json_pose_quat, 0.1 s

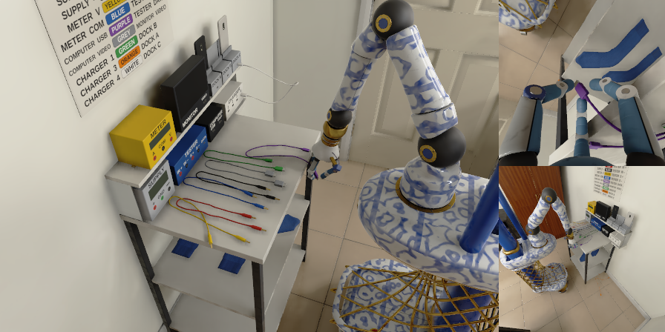R 394 -104 778, 20 5 -98, 97 12 21, 29, tips 0 -22 146, 20 11 147, -20 11 147. Base. Camera 180 912 1749, 31 -67 -67, -92 -38 -4
{"arm": {"position": [0.394, -0.104, 0.778], "rotation": [0.061, 0.656, 0.747, 0.084], "gripper": 0.029, "thumb": [0.000, -0.022, 0.146], "index": [0.020, 0.011, 0.147], "middle": [-0.020, 0.011, 0.147]}, "base": [0.000, 0.000, 0.000]}

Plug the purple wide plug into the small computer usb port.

{"arm": {"rotation": [0.065, 0.659, 0.744, 0.085], "gripper": 0.022, "thumb": [0.000, -0.017, 0.146], "index": [0.015, 0.009, 0.147], "middle": [-0.015, 0.009, 0.147]}}
